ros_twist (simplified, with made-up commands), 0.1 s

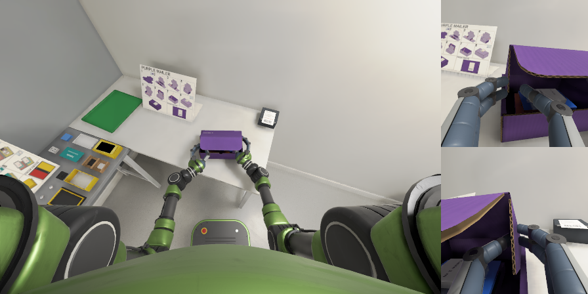R 601 -119 126, 99 8 10, 8 -100 0, 0, tips 0 -4 140, 12 11 145, -12 11 146. L 546 106 125, 98 -17 -8, -17 -98 -1, 19, tips 0 18 145, 12 -18 147, -12 -18 146. Base. Head 0 60. Camera 99 0 906, 50 0 -87, 0 -100 0

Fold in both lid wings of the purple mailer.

right_twist: {linear: {x: 0.000, y: 0.000, z: 0.000}, angular: {x: 0.00, y: 0.00, z: 0.00}}
right_gripper: {position: 0.000}
right_thumb: {thumb_x: 0.000, thumb_y: 0.000, thumb_z: 0.000}
right_index: {index_x: 0.000, index_y: 0.000, index_z: 0.000}
right_middle: {middle_x: 0.000, middle_y: 0.000, middle_z: 0.000}
left_twist: {linear: {x: -0.129, y: -0.050, z: 0.109}, angular: {x: 0.11, y: 0.68, z: -0.20}}
left_gripper: {position: 0.019}
left_thumb: {thumb_x: 0.000, thumb_y: 0.000, thumb_z: 0.000}
left_index: {index_x: 0.000, index_y: 0.000, index_z: 0.000}
left_middle: {middle_x: 0.000, middle_y: 0.000, middle_z: 0.000}
cmd_vel: {linear: {x: 0.000, y: 0.000}, angular: {z: 0.00}}
head: {pan: 0.00, tilt: 0.00}
